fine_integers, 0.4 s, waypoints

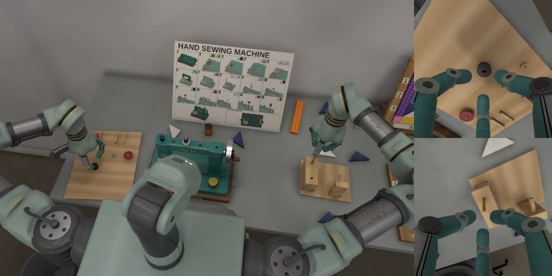R 486 -373 157, 0 0 -100, -82 -57 0, 22, tips 0 -19 146, 17 10 146, -16 9 146. L 391 371 66, 0 0 -100, 20 98 0, 35, tips 0 26 147, 22 -13 147, -22 -13 147. Base. Camera -129 -91 1047, 56 7 -83, 14 -99 1
48638,-37311,15726,-27773,14607,-56,2162,0,-1900,14650,1651,978,14626,-1587,900,14621,39072,37148,6558,-3209,-31202,-43,3544,0,2584,14670,2225,-1272,14682,-2240,-1258,14666,0,0,0

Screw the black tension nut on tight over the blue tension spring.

48617,-37312,15731,-27776,14608,-56,2161,0,-1869,14648,1599,955,14623,-1521,892,14619,39143,37278,2685,-3182,-31212,-84,3579,0,2593,14669,2286,-1324,14685,-2245,-1273,14661,11,-12,-3
